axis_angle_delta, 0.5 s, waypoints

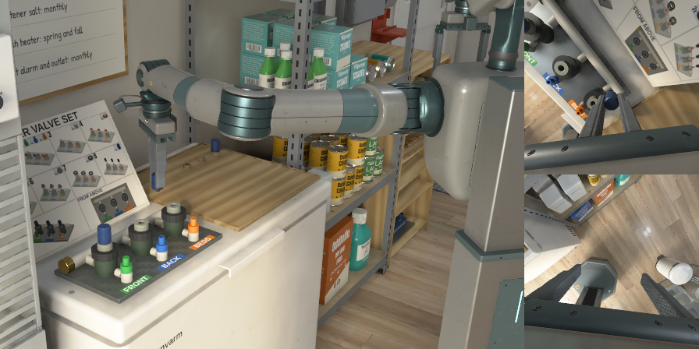R 503 -140 1162, 0 0 -100, 0 -100 0, 128. L 211 777 987, 0 0 -100, 97 25 0, 27. Base. Camera -1382 915 1691, 89 -22 -40, -23 -97 4

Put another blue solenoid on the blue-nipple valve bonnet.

right position: 0.0 0.0 0.0; rotation: 0.26 -0.96 0.04 0.1
left position: -10.8 4.5 0.0; rotation: 0.01 0.01 1.00 21.2; gripper: 2.3
base: 0.0 0.0 0.0
